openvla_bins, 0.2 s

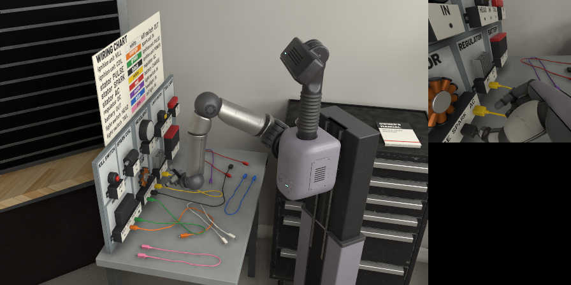R -185 158 1777, -78 40 48, 31 -42 86, 20, tips 13 17 104, 13 62 105, 5 36 62, -8 34 55. Base. Camera 1122, -1 -87 -49

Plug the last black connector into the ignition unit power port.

128 128 128 128 128 128 61 128 128 128 128 128 128 128 128 128 128 128 128 128 128 128
